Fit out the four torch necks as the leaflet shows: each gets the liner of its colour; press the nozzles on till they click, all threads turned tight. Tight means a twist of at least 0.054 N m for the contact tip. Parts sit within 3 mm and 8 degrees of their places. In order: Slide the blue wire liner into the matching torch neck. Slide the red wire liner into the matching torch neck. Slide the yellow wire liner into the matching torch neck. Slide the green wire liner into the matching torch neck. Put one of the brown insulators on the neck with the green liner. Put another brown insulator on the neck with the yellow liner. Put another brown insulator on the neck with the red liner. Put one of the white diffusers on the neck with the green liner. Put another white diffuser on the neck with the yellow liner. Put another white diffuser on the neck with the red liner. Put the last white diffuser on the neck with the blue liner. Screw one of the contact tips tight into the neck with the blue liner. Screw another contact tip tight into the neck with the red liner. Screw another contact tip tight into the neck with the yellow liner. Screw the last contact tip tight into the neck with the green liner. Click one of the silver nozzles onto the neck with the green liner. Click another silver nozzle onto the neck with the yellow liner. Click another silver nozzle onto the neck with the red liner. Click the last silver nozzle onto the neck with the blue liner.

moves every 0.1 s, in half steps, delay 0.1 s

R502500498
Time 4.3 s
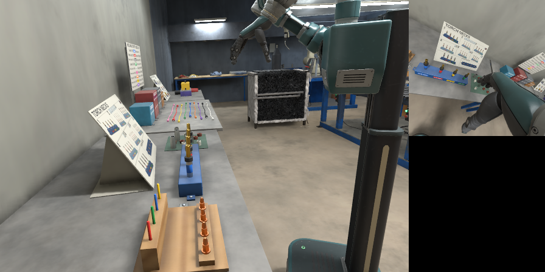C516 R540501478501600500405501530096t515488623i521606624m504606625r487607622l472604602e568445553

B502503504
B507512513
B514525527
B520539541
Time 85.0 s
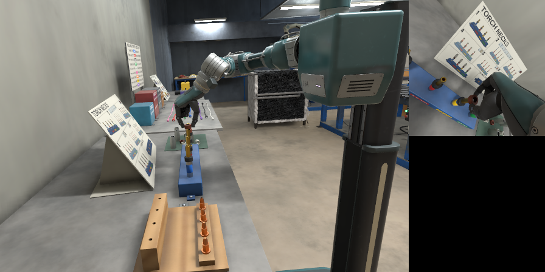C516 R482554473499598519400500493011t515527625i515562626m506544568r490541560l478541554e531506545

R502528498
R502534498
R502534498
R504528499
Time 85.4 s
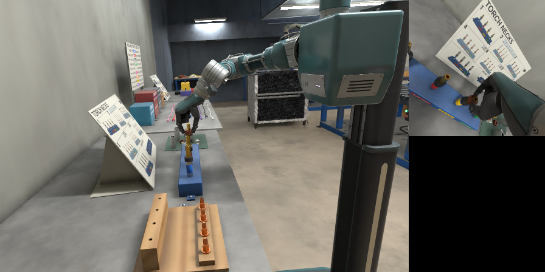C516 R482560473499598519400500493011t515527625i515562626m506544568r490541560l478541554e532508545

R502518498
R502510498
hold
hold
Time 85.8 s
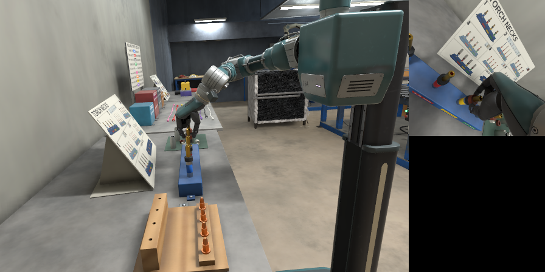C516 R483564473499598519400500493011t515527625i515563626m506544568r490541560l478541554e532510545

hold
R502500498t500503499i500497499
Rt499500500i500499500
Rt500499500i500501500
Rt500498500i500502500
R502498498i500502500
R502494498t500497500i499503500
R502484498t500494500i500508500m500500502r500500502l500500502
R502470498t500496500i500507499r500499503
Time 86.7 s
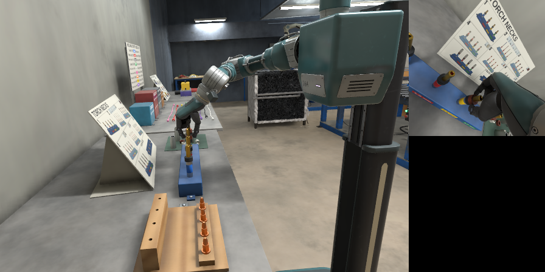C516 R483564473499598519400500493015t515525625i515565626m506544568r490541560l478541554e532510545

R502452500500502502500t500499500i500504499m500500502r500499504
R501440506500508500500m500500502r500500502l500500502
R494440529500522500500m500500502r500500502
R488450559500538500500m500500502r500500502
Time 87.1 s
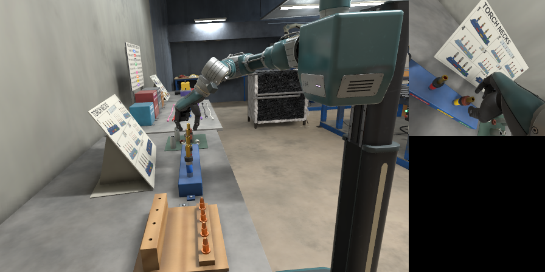C516 R483555474499598519400499495022t515521625i515572625m506544570r490540564l478541557e532507545

R480470586500558500500m500500502e520476519
R478488600500572500500m500500502l500499501
R476508600500580498500
R479522596500584498500m500500501l501499501
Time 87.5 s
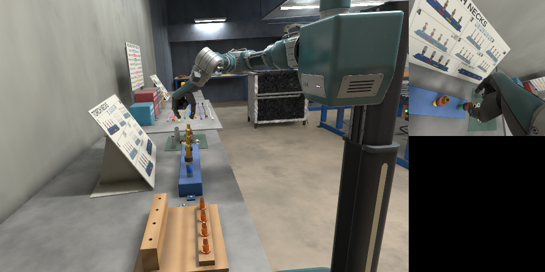C516 R479549489505598518405499531021t515522625i515572625m506544573r490540566l478540558e535503548

R480532592502586498500
R480536590502586500500
R480538588500586500500l500500501e489506490
R482540588500586500500e485490490
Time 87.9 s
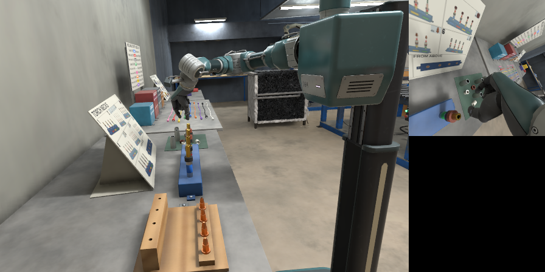C516 R475554508515598512438500578021t515522625i515572625m507544574r490540566l479539559e535505547

R482542590500586498500e482488487
R481544594502584498500e483494488
R481548596500580500500e482502485
R481550594500572500500
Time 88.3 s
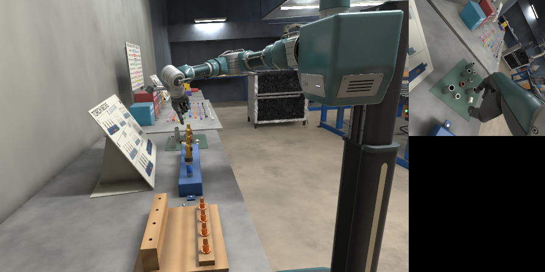C516 R471563526521598501493501600021t515522625i515572625m507544574r490540566l478539560e532503545

R485546579500554500500
R491540555502536500500
R496530530502518502500
R499520510
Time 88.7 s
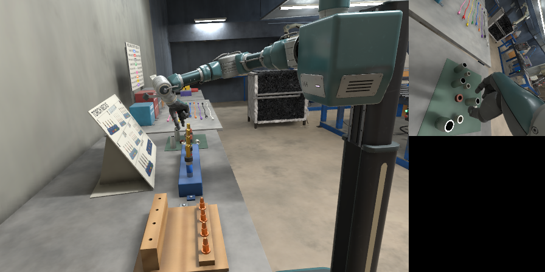C516 R468573542520598493532500595021t515522625i515572625m507544574r490540566l478539560e528506542

hold
R503502496
hold
hold
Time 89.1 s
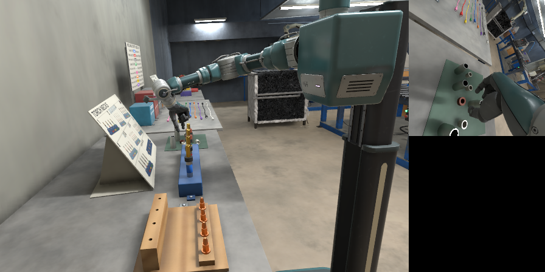C516 R467575543519598493535500594021t515522625i515572625m507544574r490540566l478539560e528507542

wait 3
R502498498500502500500
hold
hold
R502514498
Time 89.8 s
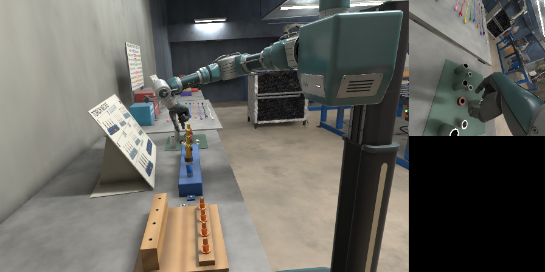C516 R467576543519598492535500594021t515522625i515572625m507544574r490540566l478539560e528507541

R504530499
R506544499
R506546499
R504546499
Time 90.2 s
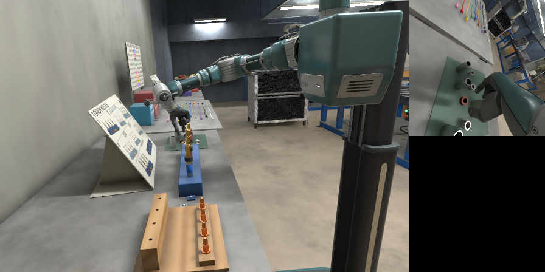C516 R468581543519598492536500593021t515522625i515572625m507544574r490540566l478539560e527509541

R502542498
R500532498
R502522498
hold
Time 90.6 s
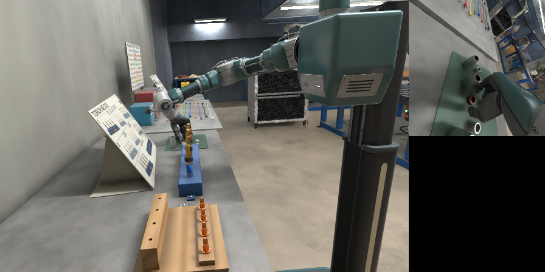C516 R468589543519598492536500593021t515522625i515572625m507544574r490540566l478539560e526513539

hold
hold
Rt500506500i500496500
hold
Rt500506500i500495500
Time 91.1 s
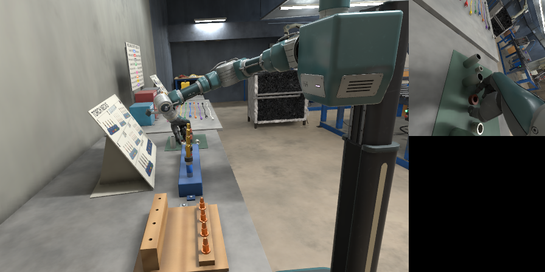C516 R468591543519598493535500593020t515523625i515571625m507544574r490540566l478539560e526514539

Rt500505500i500495500
Rt500505500i500495500
Rt500505500i500495500
Rt500503499i500496499l501500499
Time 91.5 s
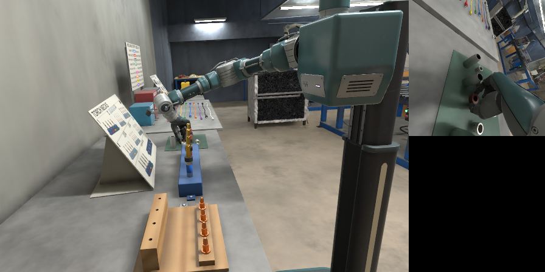C516 R468591543519598493535500593011t515529625i515567626m507544574r490540566l478539560e526514539

Rt500504498i501495498m500500498r500500497l501500498
R502492498t500507498i501493498m500500497l501500497
R502480498500498498500i501493499m500500497r500500497
R502454498500494500500m500500497r500500497l500500498
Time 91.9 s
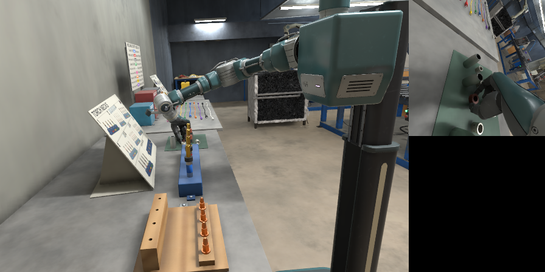C516 R468591543519598493535500594010t515530624i515565625m507544572r490540564l479540558e526514539

R503428496502486500500
R502402498502480500500m500500497r500501498l500501498
R503388496500474500500
R503378496500468500500
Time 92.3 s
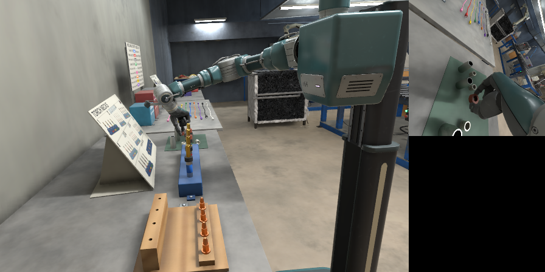C516 R468578543520598495527500596010t515530625i515565626m507544569r490540561l479540555e529508542

R504376497500464500500
R505376493500460498500
R504378486500458498500
R505382475500456500500
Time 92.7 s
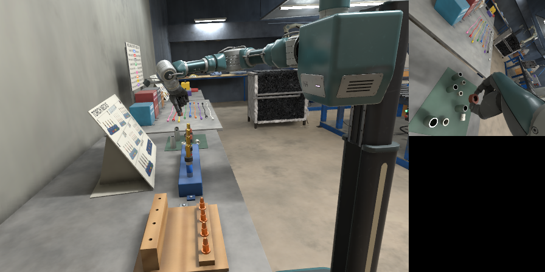C516 R468554543521598499504500600010t515530625i515565626m507544567r490540561l479541555e534498548

R510384459502454500500e517460510
R514394441502452500500e513450506
R517408422500450500500e508450501
R519428404500450500500e501450494
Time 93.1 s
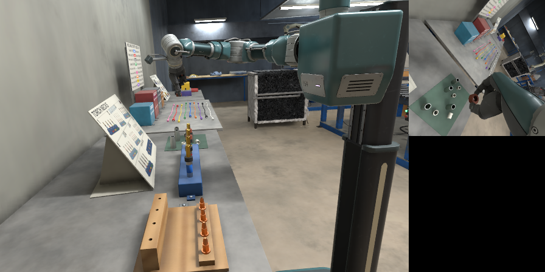C516 R469531536520598506472500596010t515530625i515565626m507544567r490540561l479541555e538490550

R521446390500450498500e495446489
R524464382500448498500e492440483
R524478378500448500500e489450480
R526490378500448500500e481466477
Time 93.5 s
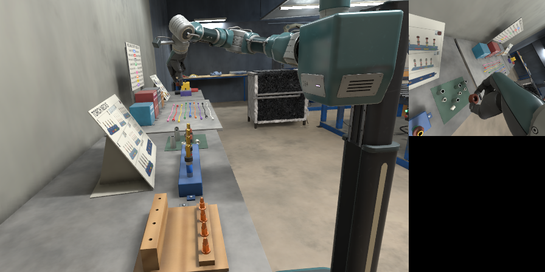C516 R472519516517598513440500580010t515530625i515565626m507544567r490540561l479541555e537479548

R525498376498450498500e471480474
R525500376498450498500e464486467
R525504376498452500500e463484463
R524506378500452500500
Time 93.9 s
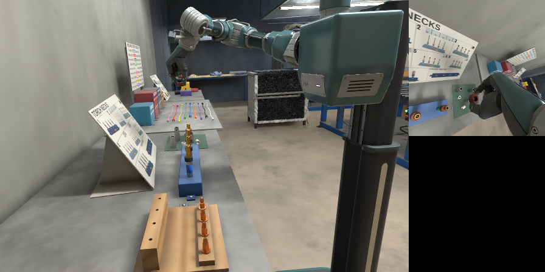C516 R477518492512598518416500554010t515530625i515565626m507544567r490540561l479541555e532473542

R524516380500454500500
R524530384498456500500
R523548390498460500500
R521568404498462500500
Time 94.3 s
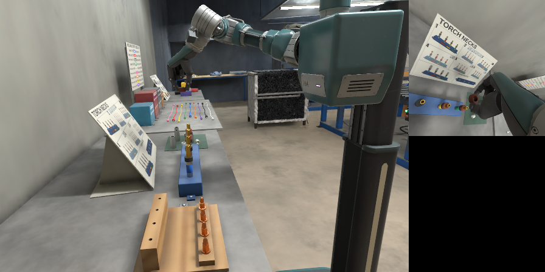C516 R481521468505598521403500525010t515530625i515565626m507544567r490540561l479541555e523470532

R517588420500466500500
R514596443500470500500e469540474
R509594467498476500500e482542487
R506576485498484500500
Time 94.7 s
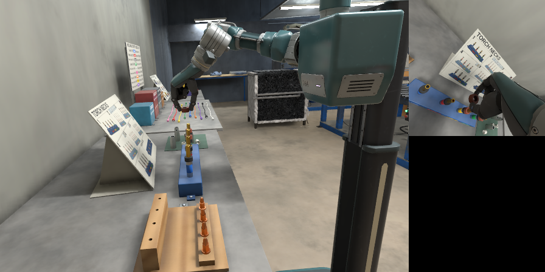C516 R484537452501598522400501501010t515530625i515565626m507544567r490540561l479541555e514476523

R503554494498490500500
R503530496
R502516498
R502506498500500502500
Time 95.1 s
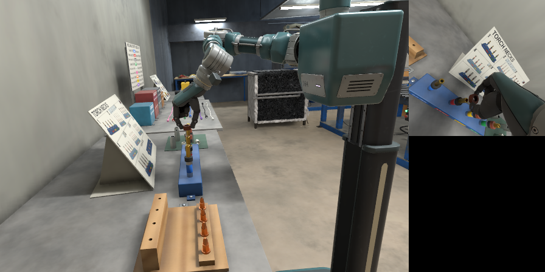C516 R484549450499598521400501492010t515530625i515565626m507544567r490540561l479541555e512482523

hold
hold
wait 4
R502502500
R502506500498500502500
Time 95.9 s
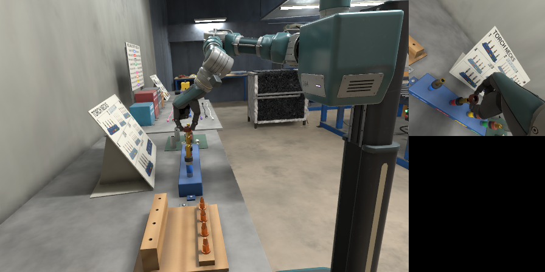C516 R484550450499598521400500492010t515530625i515565626m507544567r490540561l479541555e512482523

R504514501
R504518501498500502500
R504520499
R502518498
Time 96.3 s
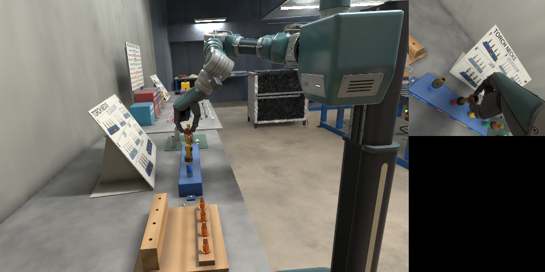C516 R485553450498598519400499492010t515530625i515565626m507544567r490540561l479541555e512484524

R503522496
R500528498
R502534498
R502534498
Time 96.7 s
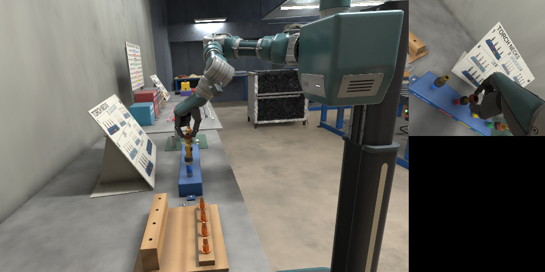C516 R485557450498598519400499492010t515530625i515565626m507544567r490540561l479541555e512487523

R502528498
R502520498
R502510498
hold
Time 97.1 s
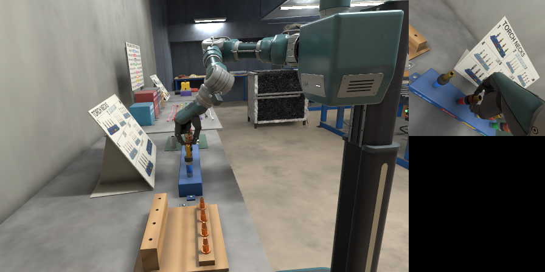C516 R485563450498598519400499492010t515530625i515565626m507544567r490540561l479541555e511490522

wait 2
R502500498t501503499i501496499
R502502498t500499500i500499500
R502500498i500501500
R502498498t500499500i500502500
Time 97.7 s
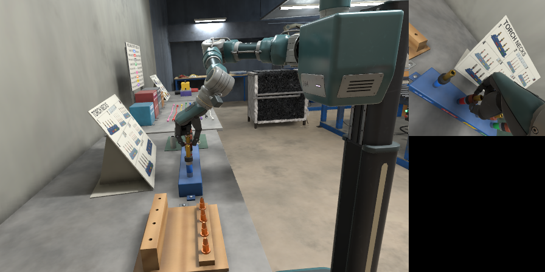C516 R485564450498598519400499492011t515529625i515566626m507544567r490540561l479541555e511491522

R502496498t500498500i500503500
R502494498t500497500i500503500
R502484498t500494500i500505500m500500502r500500502l500500502
R502470498m500499504l500498503
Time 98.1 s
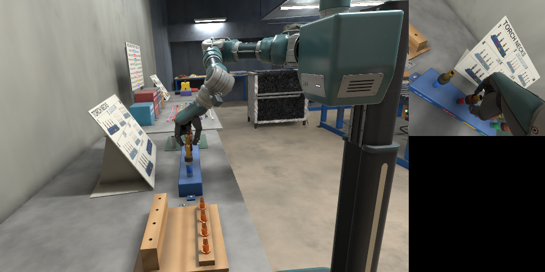C516 R485563450498598519400499492016t515526625i515569626m507544567r490540561l479541555e511490522

R502444498496500499500i500502500m500500505r500500502
R502418498492500499500m500500504r500500502l501499503
R502396502484500498500r500500502
R504388503476500497500m499500502r500500502
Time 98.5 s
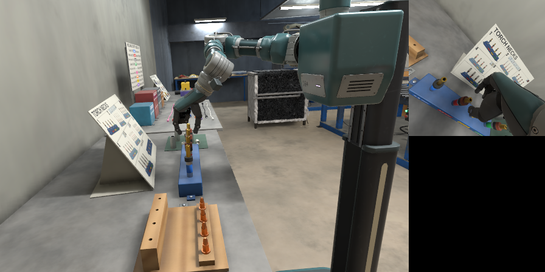C516 R485551450498599515400499492021t515522625i515572626m507544573r490540564l479539558e513485525

R504398503476500497500r500500502l500500501
R502418502482500498500e536472535
R500454498490500499500
hold
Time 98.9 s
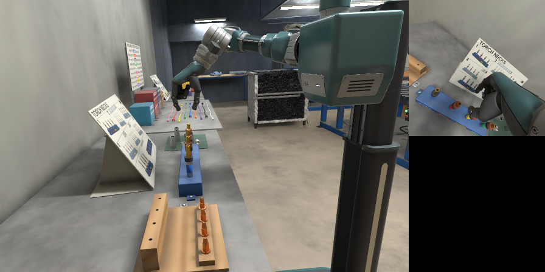C516 R485532451500600501400500492021t515522625i515572626m506543574r490540566l479539560e521478534

R503500496498500500500
R502502498
hold
hold
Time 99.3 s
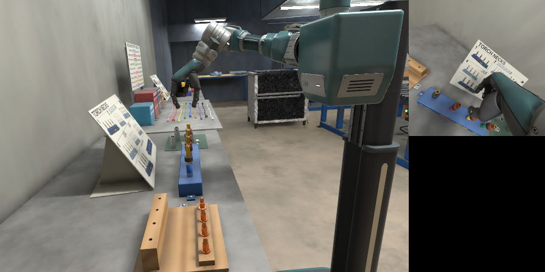C516 R485532450500600499400500492021t515522625i516572626m506543574r490540566l479539560e522478535

R502500498
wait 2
B497500500
B490500500
B479500500
B466500500
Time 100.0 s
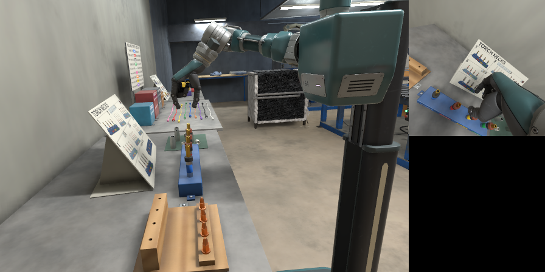C516 R485532451500600499400500492021t515522625i516572626m506543574r490540566l479539560e523478535

B454500500
B445500500
B438500499
B433500499
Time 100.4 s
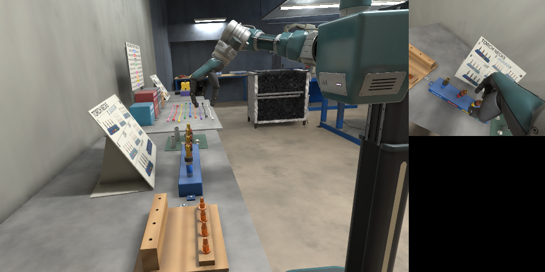C516 R502532452500600499400500492021t515522625i516572626m506543574r490540566l479539560e540478536

B429500500
B428500500
B428501500
B431501500
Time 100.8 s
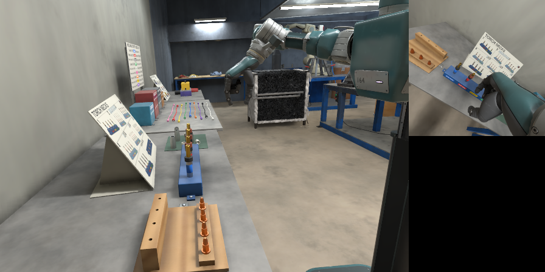C516 R530532454500600499400500493021t515522625i516572626m506543574r490540566l479539560e568478538

B436500500
B443500500
B452500500
B461500500
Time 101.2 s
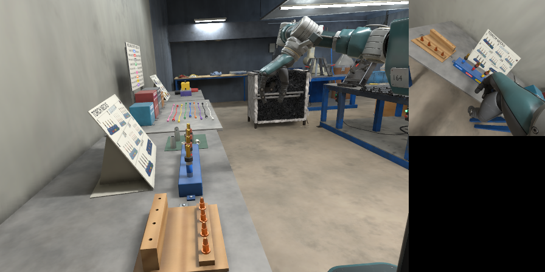C516 R556532456500600499400500493021t515522625i516572626m506543574r490540566l479539560e594478540

B472500500
B484500500
hold
hold
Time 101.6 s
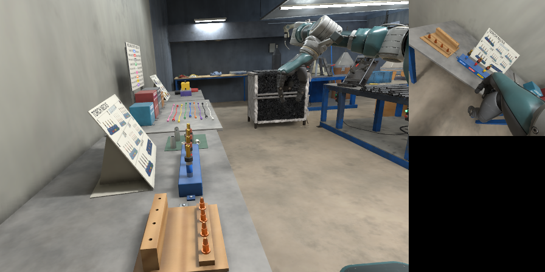C516 R569532457500600499400500493021t515522625i516572626m506543574r490540566l479539560e606478541

hold
hold
hold
hold
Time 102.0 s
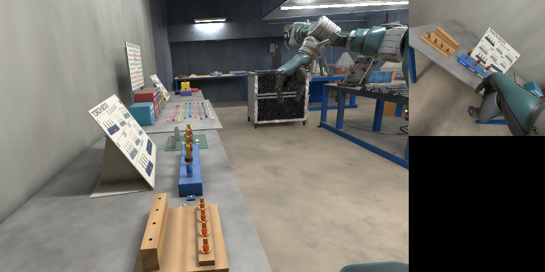C516 R568532457500600499400500493021t515522625i516572626m506543574r490540566l479539560e606478541

R502502498
R500510498e502512502
R500520498e502522502
R502526498e502530502
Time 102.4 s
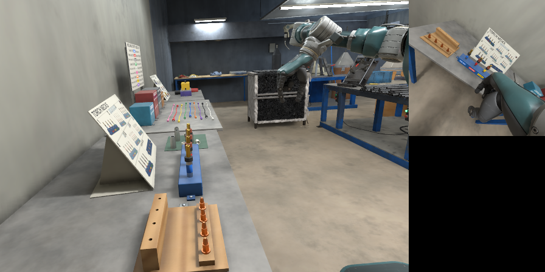C516 R568533457500600499400500493021t515522625i516572626m506543574r490540566l479539560e606478541

R502532498e502536502
R502540498e502542502
R502548498e502548502
R502554498e500552502
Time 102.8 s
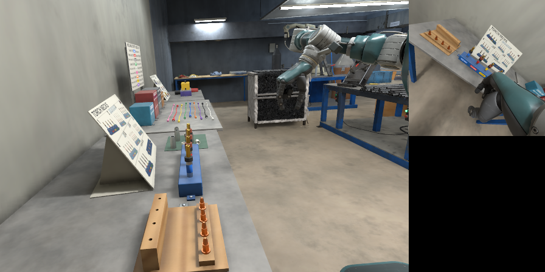C516 R568540457500600500400500493021t515522625i516572626m506543574r490540566l479539560e606485541

R503550496e500548502
R503546496e502546502
R502544498e502546502
R504540499e502542502
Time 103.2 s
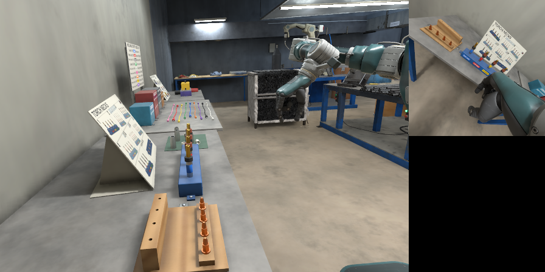C516 R568550457500600499400500493021t515522625i516572626m506543574r490540566l479539560e606495541

R502536498e502538502
R502536498e502538502
R502536498e502538502
R502536498e502538502
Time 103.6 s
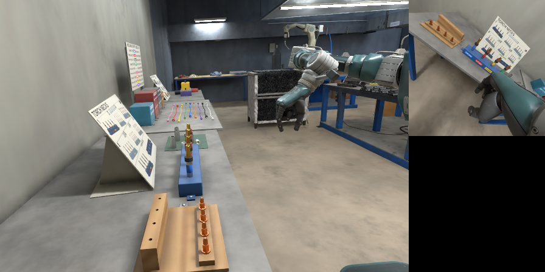C516 R568558457500600499400500493021t515522625i516572626m506543574r490540566l479539560e606502541

R502534498e502538502
R502532498e502536502
R502532498e502534502
R502532498e502534502
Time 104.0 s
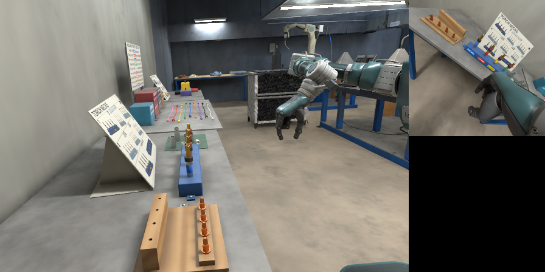C516 R568565457500600499400500493021t515522625i516572626m506543574r490540566l479539560e606510541

R502532498e502536502
R502532498e502536502
R502534498e502536502
R502534498e502534502
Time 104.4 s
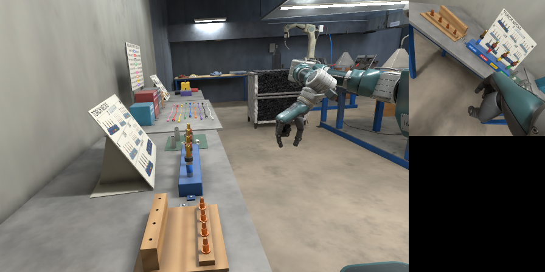C516 R568572457500600499400500493021t515522625i516572626m506543574r490540566l479539560e606516541

R502532498e502534502
R502528498e504532503
R502536498e502540502
R502538498e502540502
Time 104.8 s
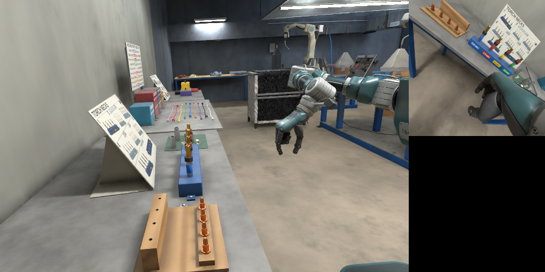C516 R569578457500600499400500493021t515522625i516572626m506543574r490540566l479539560e606523541

R502540498e502540502
R500538498e502540500
R502542498e502546502
R502542498e502546502
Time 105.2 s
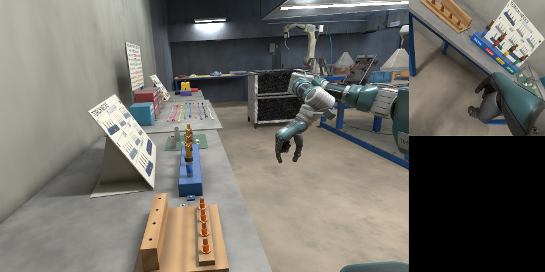C516 R568586457500600499400500493021t515522625i516572626m506543574r490540566l479539560e606531541

R502544498e502546502
R502542498e502546502
R502542498e502546502
R502544498e502546502
